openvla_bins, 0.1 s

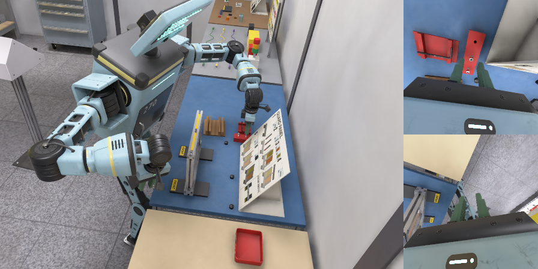R -194 178 1059, -32 64 70, -81 20 -55, 24. L 238 -26 1596, -6 77 63, -14 62 -77, 31. Base. Camera 1043, 6 -78 -63

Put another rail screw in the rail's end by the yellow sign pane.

128 128 128 128 128 128 56 129 133 132 128 128 128 71 128 128 128
